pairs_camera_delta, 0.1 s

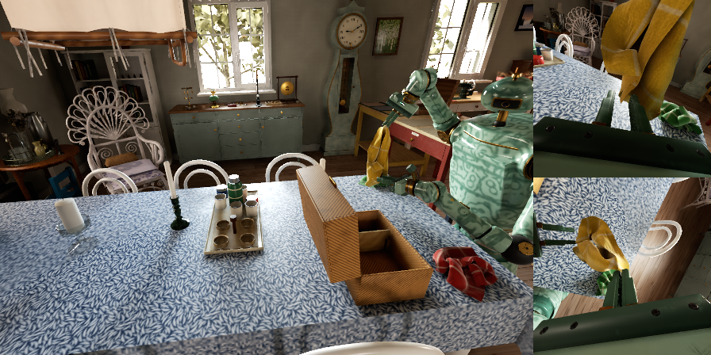R 518 -230 1083, -34 66 67, -69 -65 30, 2. L 508 6 1106, -53 -23 82, 84 -26 47, 24. Base. Camera 683, -3 -90 -44

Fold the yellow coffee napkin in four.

R: position x=+0 y=+0 z=+0 grip=+2 | L: position x=-6 y=-3 z=+10 | base forward=+0 left=+0 turn_left=+0.0
